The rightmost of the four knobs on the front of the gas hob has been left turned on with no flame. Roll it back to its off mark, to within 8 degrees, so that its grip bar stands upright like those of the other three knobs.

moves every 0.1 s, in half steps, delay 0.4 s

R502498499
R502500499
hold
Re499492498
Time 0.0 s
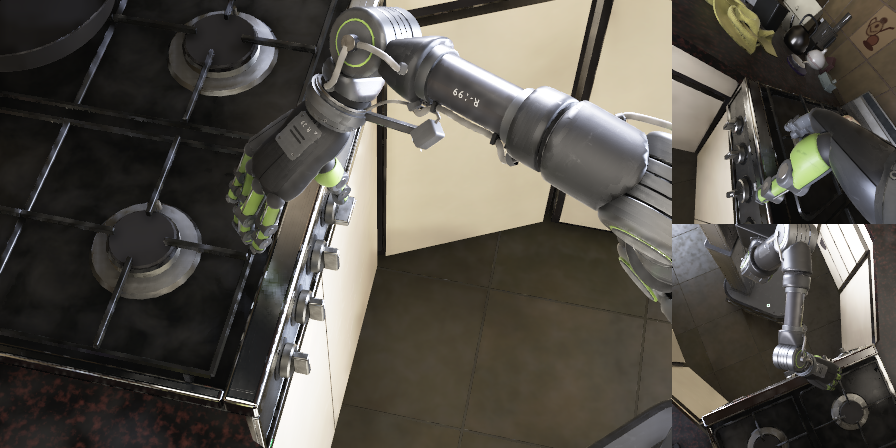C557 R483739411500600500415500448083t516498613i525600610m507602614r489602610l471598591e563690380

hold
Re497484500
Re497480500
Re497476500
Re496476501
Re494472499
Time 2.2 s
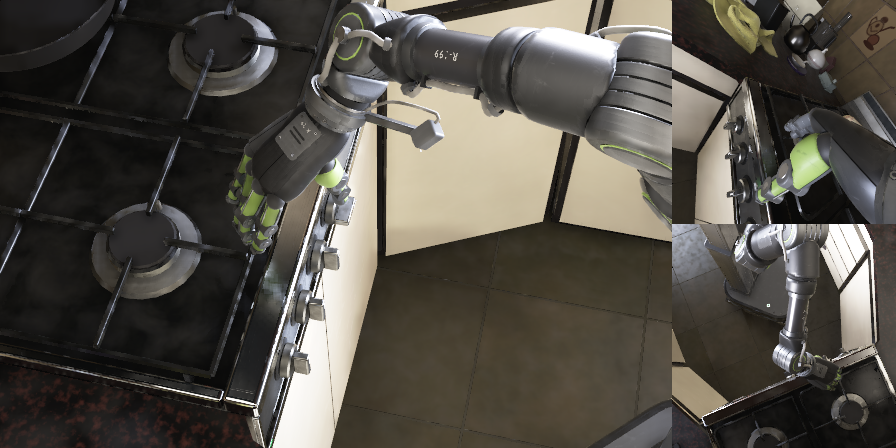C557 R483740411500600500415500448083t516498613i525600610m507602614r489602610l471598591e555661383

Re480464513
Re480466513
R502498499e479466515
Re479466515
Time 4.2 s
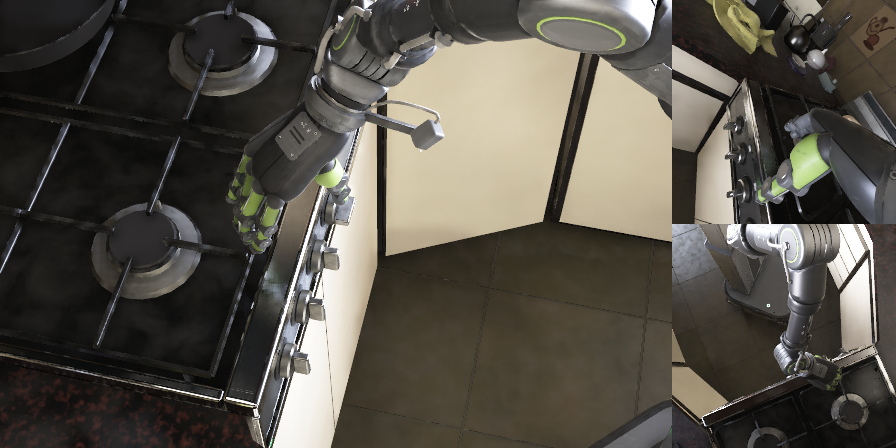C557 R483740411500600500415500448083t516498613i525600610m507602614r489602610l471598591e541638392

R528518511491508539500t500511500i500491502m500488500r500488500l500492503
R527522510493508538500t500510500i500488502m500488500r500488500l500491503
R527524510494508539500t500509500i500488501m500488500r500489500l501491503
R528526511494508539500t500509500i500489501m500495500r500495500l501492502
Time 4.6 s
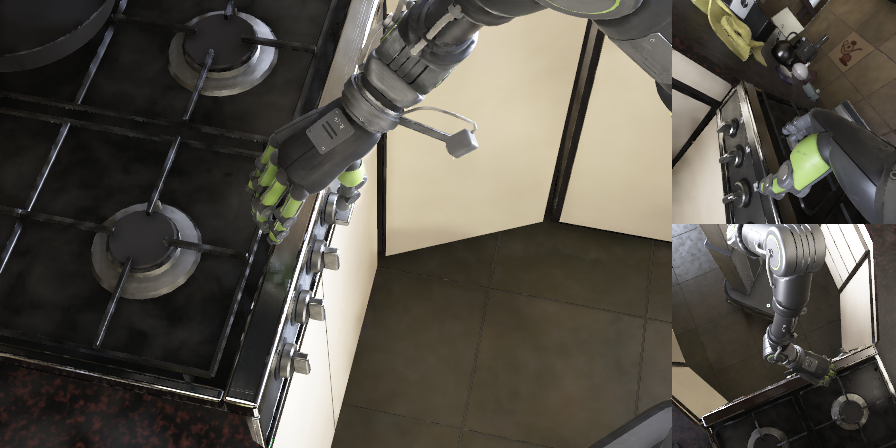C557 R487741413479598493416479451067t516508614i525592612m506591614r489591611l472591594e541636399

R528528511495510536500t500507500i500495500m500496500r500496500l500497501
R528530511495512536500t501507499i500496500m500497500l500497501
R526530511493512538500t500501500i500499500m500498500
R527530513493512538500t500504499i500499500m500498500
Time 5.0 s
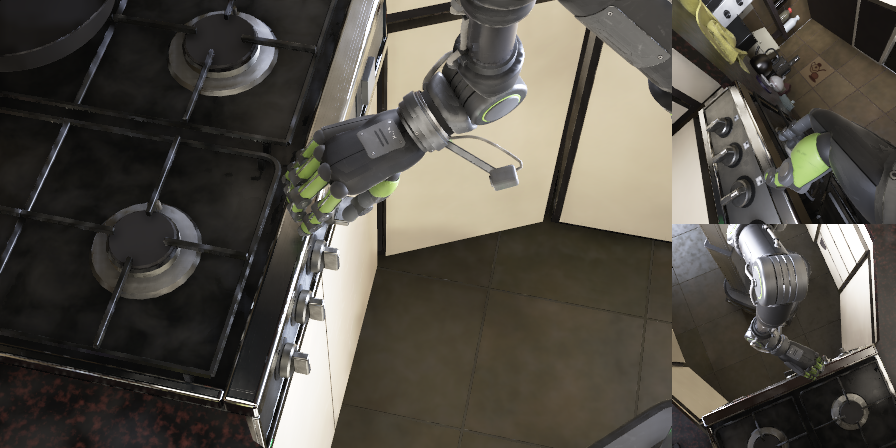C557 R491745415452587491423453458042t516519614i525577614m506577614r489577611l472581598e535643412

R527532513493514538500t499500500i500501500m500501500
R527532513490514537500m500501500
R526530515489514536500t500499500m500501500
R526530518489516536500
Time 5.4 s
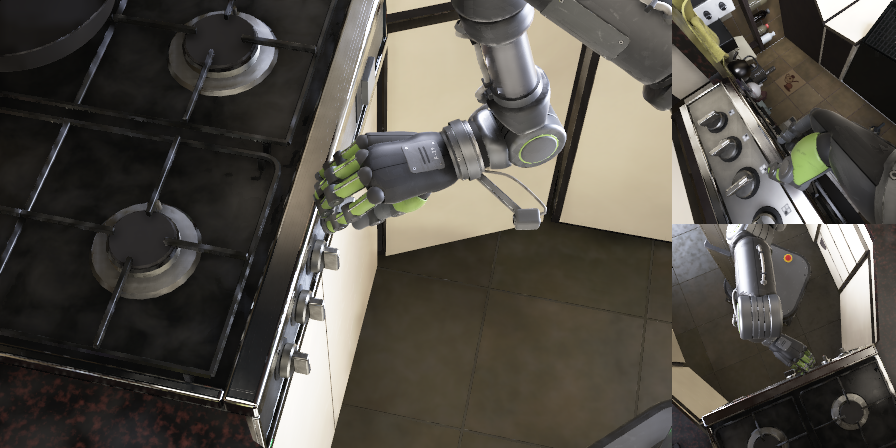C557 R496751418430571492435432467032t517526613i525573614m506574614r489575611l472576599e530659429

R523532521488518534500
R520532520489518533500
R517534517488518531500
R516536515487520530500
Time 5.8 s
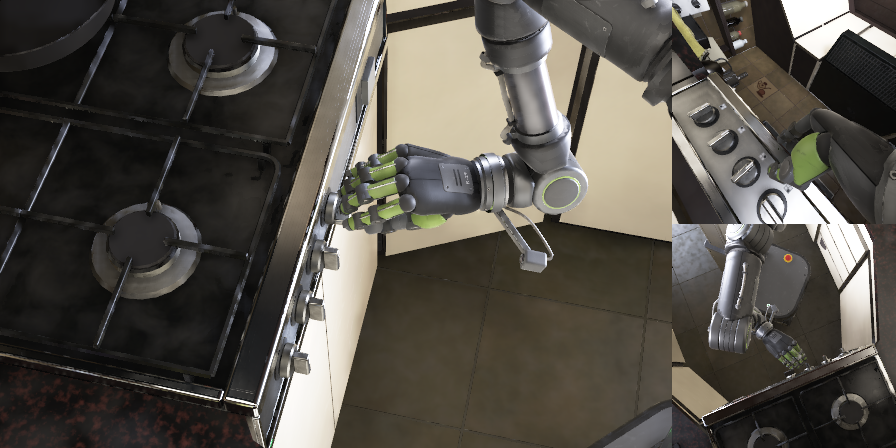C557 R501757421413549497453415478032t516526613i525573614m506575614r489575611l472576599e536682447

R512538513487520530500
R512536513489520528500e569594459
R511528512491518524500e558574457
R510520510493514518500e535552464
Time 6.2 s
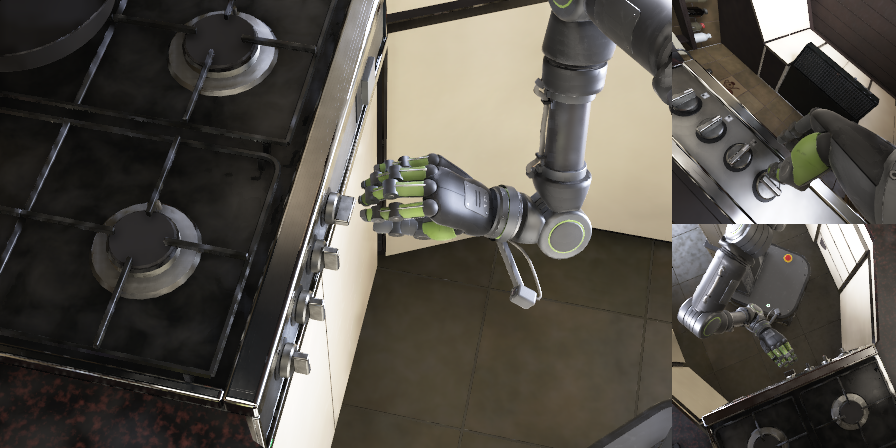C557 R505764426404526507473404491032t516526613i525573614m506575614r489575611l472576599e561705459

R505510504496508508500
hold
hold
R499500498500500500500
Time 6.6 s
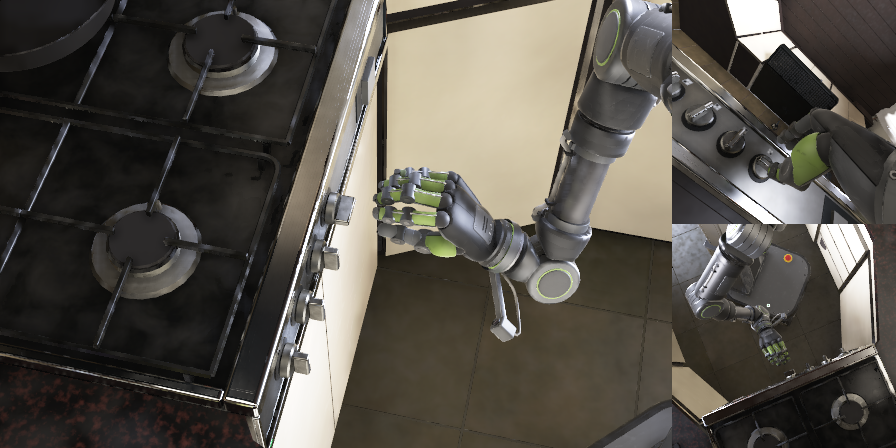C557 R507770430402508519492400501032t516526613i525573614m506575614r489575611l472576599e575724452

hold
R490498500t500504501i500494500m500495500r500495500l500497500
R474500505502500499500
R460500507t500505500m500495500r500495500
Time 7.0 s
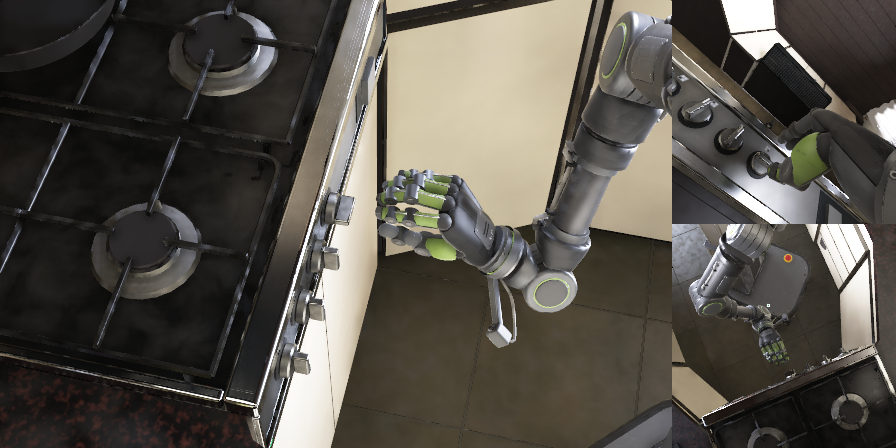C557 R508771430402506521494400502032t516526613i525573614m506575614r489575611l472576599e577727449

R459500508t500506500i500497500m500494500r500495500
R465498506t500506500i500498500m500494500r500495500
R475500503t500505500i500497500m500494500r500495500l500503500
R487500502t500506499i500495499m500494499r500494500l500505500
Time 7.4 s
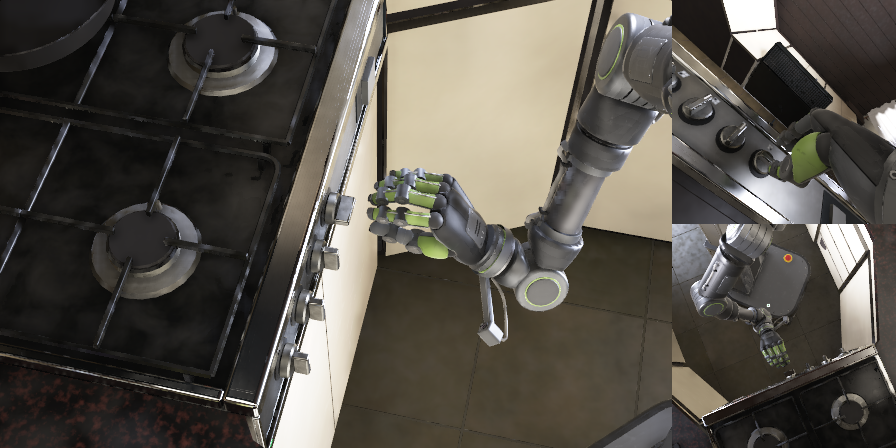C557 R504771431402506521494400501025t516528614i525568613m506571614r489571611l472573599e576727449

Rt500506500m500494500r500495500
R499498498t500506500m500497500r500494500
Rt500505500i500503501m500501500r500494500
Rt500504499i500502501m500498499r500496500
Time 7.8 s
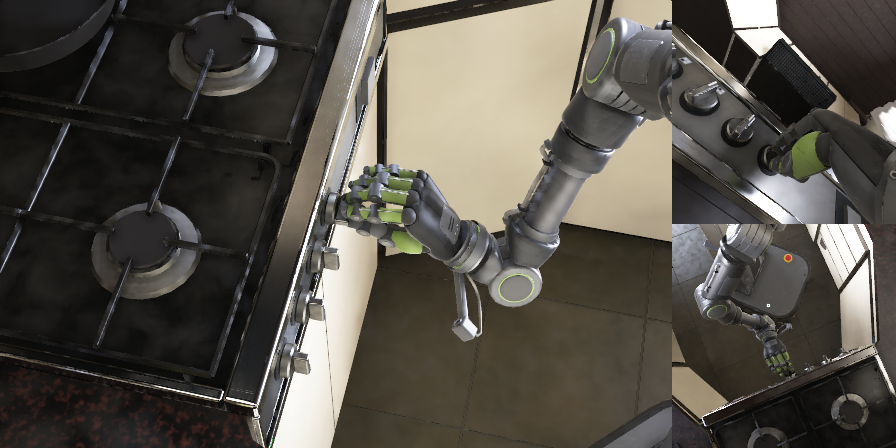C557 R497771432402506521494400501014t516535614i525565613m506564615r489565611l472575599e573728448

R499500498518500497500t501509496i500498500m500495498l500499500
R499498498550498490500t502515494i499493499m500493498
R499498498577494483500t502517492i499493498m500493497l500498500
R500498497595494480500t502517493i499493498m499493498r500499500l500498500
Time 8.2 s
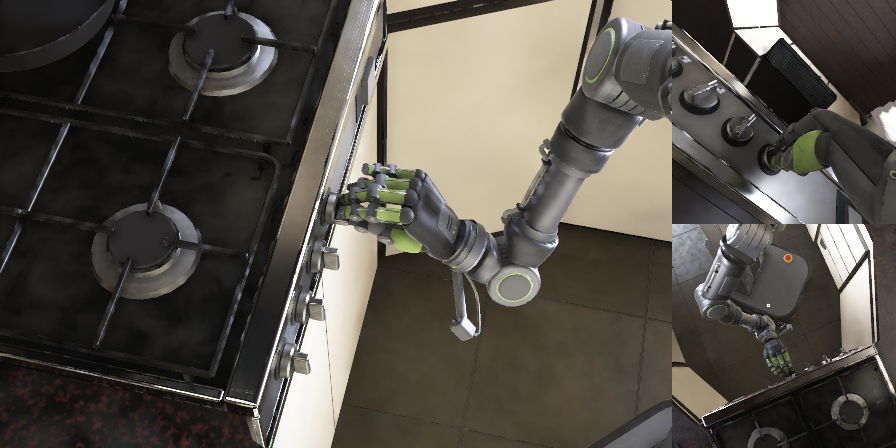C557 R497771433402506521494400501008t516539614i525564613m507563615r489559612l472578599e573728448

R500498497605494477500l500498500
R500498500608494478500l500498500
R500498500605494477500m500494498l500498500
R499498498599494479500
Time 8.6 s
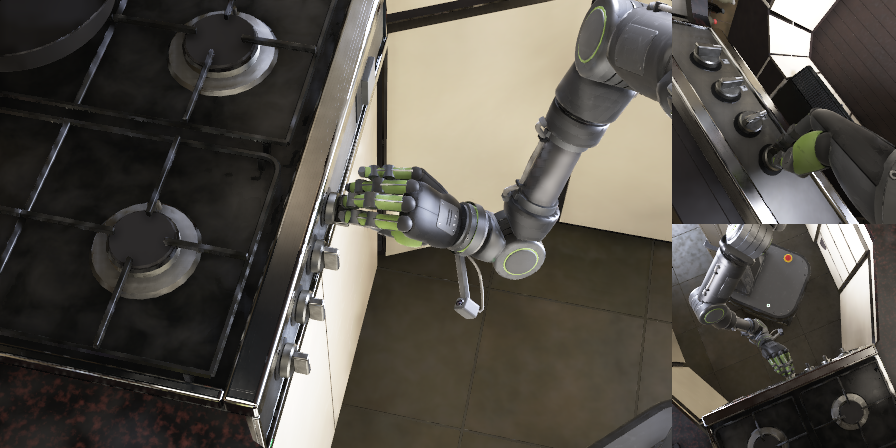C557 R497771433403506521486409462005t516540613i524562613m507561614r489557612l472573599e571723452

R500498497590494481500l499498500
R499498496575494484500
R499498496556496488500
R500496497528498494500t503518493i500496499l500498500
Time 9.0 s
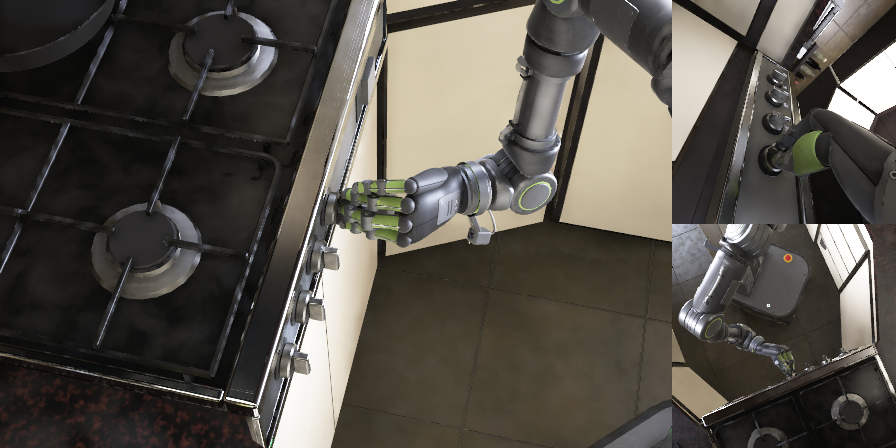C557 R497771433403506522477463410005t516540613i524562612m506561615r489556612l473567599e559703459

hold
R500498497501500502500
R499498496
hold
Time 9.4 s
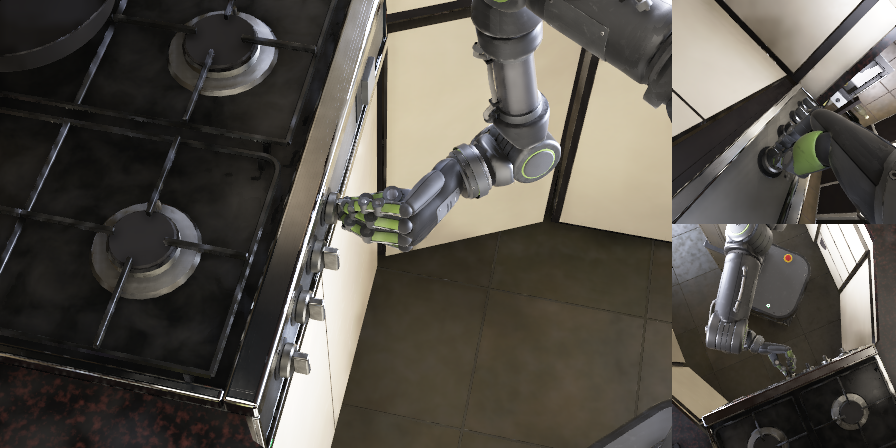C557 R497772433402506521480513403005t516539613i524561612m506560614r489556612l473563599e538687450

Rt501512496i500497500m500497499
R502498496t500503499i500499500m500499500
R506498495t500499500i500501500m500501500r500501500l500501500
R511496494t500499500i500501500m500501500r500502500l500502500
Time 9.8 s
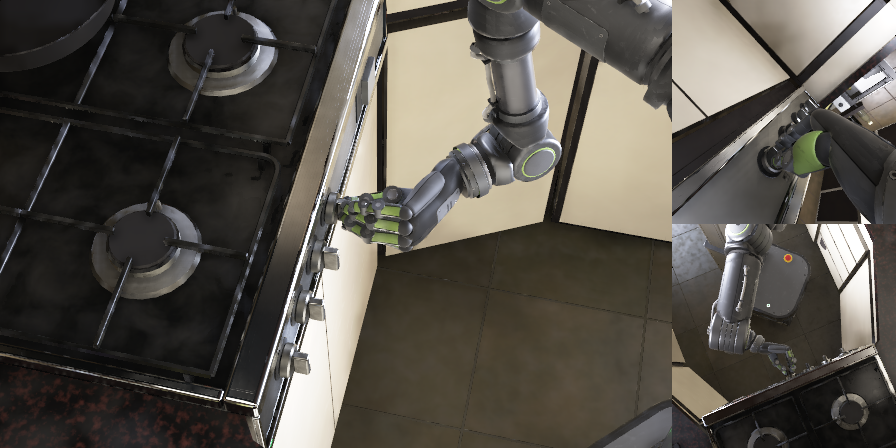C557 R497771433402505521480515403005t516539613i525562612m506560614r489556612l473562599e537686448

R520496493t500499499i500502500m500502499r500503500l500503500
R533496491t500499500i500504501m500503500r500504500l500504500
R548498487t500494499i500509501m500508500r500508500l500508500
R561498485t500489500i500513501m500511500r500512500l499513500
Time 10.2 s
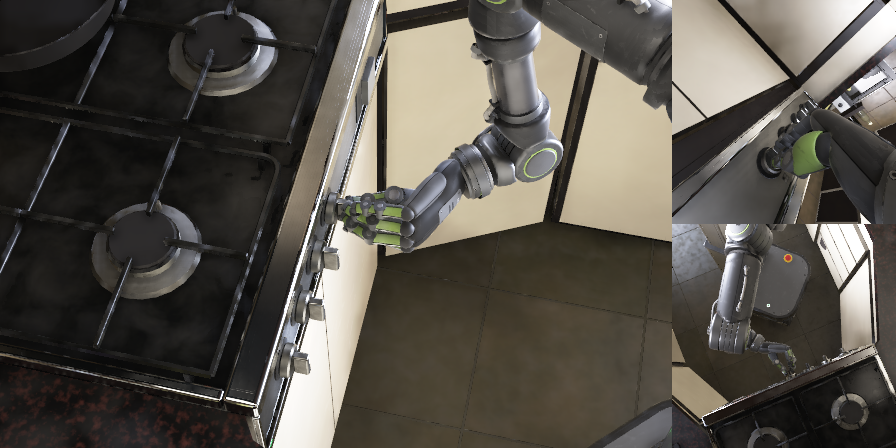C557 R498772432402506521480515403008t516537614i525562613m506560615r489557612l473562599e537686448

R570498483t500485500i500516501m500516500r500515500l499517499
R568496485t500487500
R555496487t500492500m500508500r500510500l500509498
R528496491r500507500
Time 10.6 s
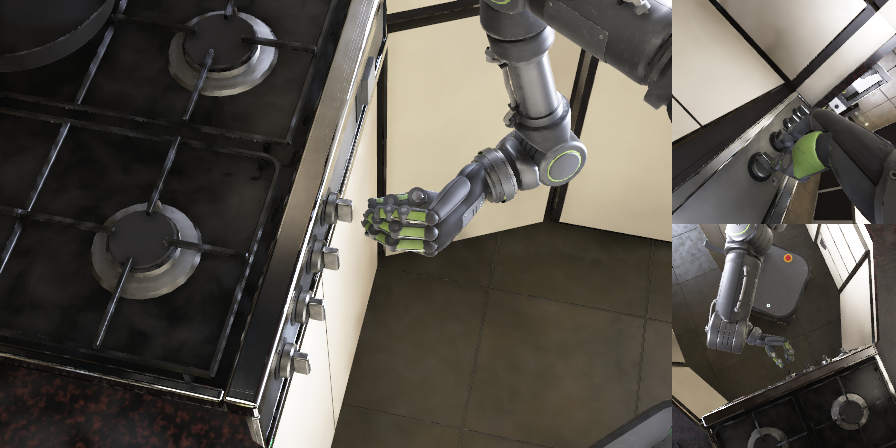C557 R506771430402505521480514403015t516534613i524565613m507565614r489563611l473565599e538687449

R509498496
hold
hold
hold
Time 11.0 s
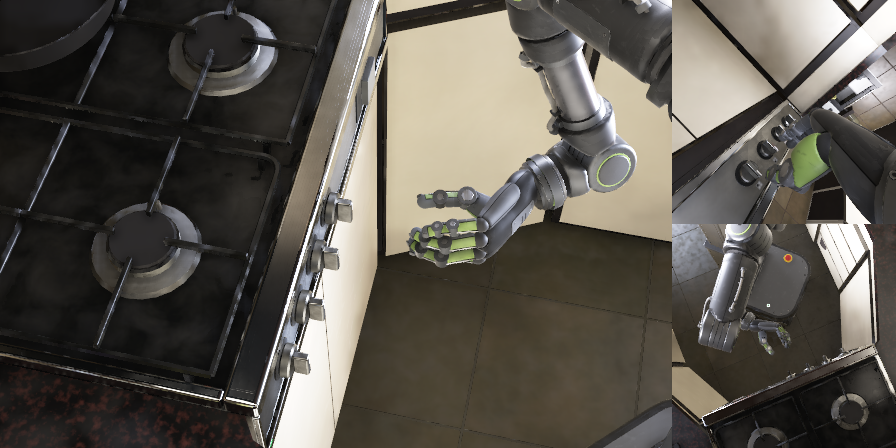C557 R519771428402505521480514403042t516521613i525579614m507579614r489577612l473579598e543689453

hold
hold
R500498497
hold
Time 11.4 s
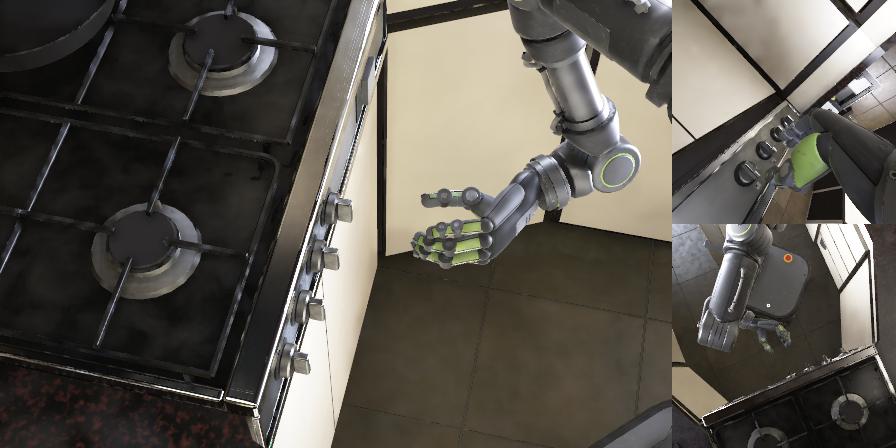C557 R519771428402505521480514403043t516520613i525580614m507580614r489580611l473579598e543690453

hold
hold
hold
hold
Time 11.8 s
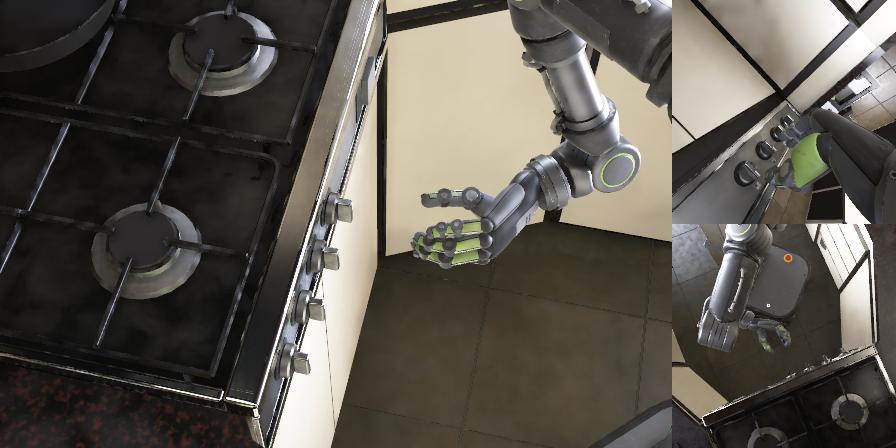C557 R519771428402505521480514403044t516520613i525580614m507580614r489580611l473579598e543690453

hold
hold
hold
hold
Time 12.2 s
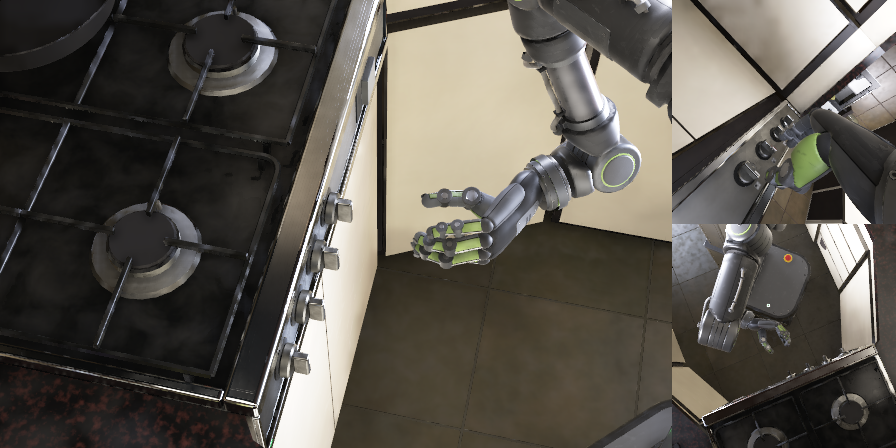C557 R519771427402505521480514403044t516520613i525580614m507580614r489580611l473579598e543690453

done
